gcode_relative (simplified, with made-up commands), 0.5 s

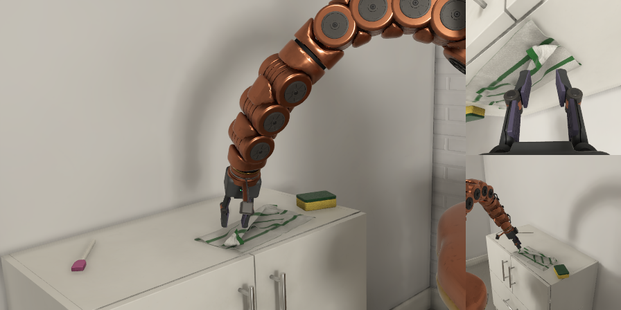R 211 628 64, 41 22 -89, -23 96 13, 34. Camera -959 518 449, 98 9 -20, 8 -100 -5

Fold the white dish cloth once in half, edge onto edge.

G91 G1 X37.5 Y-26.3 Z14.5 A-10.1 B13.6 C22.1 S30.6
